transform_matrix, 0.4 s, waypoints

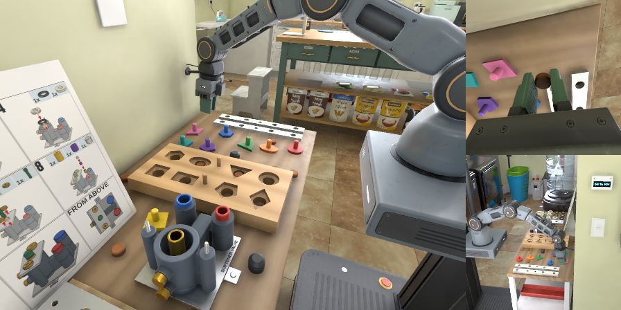R 663 -136 62, 12 -1 -99, -1 -100 1, 22. Base. Camera 302 573 380, 30 -79 -54, -93 -36 2
matrix: 0.992 -0.008 0.124 0.663 -0.006 -1.000 -0.011 -0.136 0.124 0.010 -0.992 0.062; gripper: 0.022
base: 0.000 0.000 0.000

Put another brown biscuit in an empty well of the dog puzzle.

matrix: 0.993 -0.007 0.122 0.643 -0.006 -1.000 -0.008 0.011 0.122 0.008 -0.993 0.078; gripper: 0.021
